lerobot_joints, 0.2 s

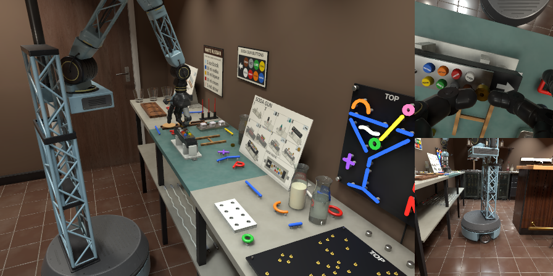R joints 49 33 19 129 -28 22 -93, 475 -260 1025, 0 0 -100, 5 100 0, 14, tips 0 -22 158, 30 95 176, 0 16 160, -30 95 176. Torso joints 680. Base. Camera -292 -1566 1554, 54 76 -37, 81 -58 0
{"j1.pos": 48.5, "j2.pos": 33.0, "j3.pos": 18.8, "j4.pos": 129.3, "j5.pos": -28.1, "j6.pos": 21.5, "j7.pos": -93.0, "grip.pos": 9, "thumb_x.pos": 0.0, "thumb_y.pos": -21.7, "thumb_z.pos": 157.9, "index_x.pos": 30.3, "index_y.pos": 94.6, "index_z.pos": 176.1, "middle_x.pos": 0.0, "middle_y.pos": 15.5, "middle_z.pos": 160.4, "ring_x.pos": -30.3, "ring_y.pos": 94.6, "ring_z.pos": 176.4, "t1.pos": 679.8, "forward.pos": 0.0, "left.pos": 0.0, "turn_left.pos": 0.0}

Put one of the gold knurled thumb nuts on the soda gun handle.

{"j1.pos": 40.2, "j2.pos": 31.3, "j3.pos": 11.6, "j4.pos": 131.8, "j5.pos": -35.3, "j6.pos": 16.7, "j7.pos": -83.5, "grip.pos": 0, "thumb_x.pos": 0.0, "thumb_y.pos": -18.5, "thumb_z.pos": 156.6, "index_x.pos": 30.3, "index_y.pos": 94.2, "index_z.pos": 176.3, "middle_x.pos": 0.0, "middle_y.pos": 9.6, "middle_z.pos": 157.8, "ring_x.pos": -30.3, "ring_y.pos": 94.4, "ring_z.pos": 175.7, "t1.pos": 679.4, "forward.pos": 0.0, "left.pos": 0.0, "turn_left.pos": 0.0}
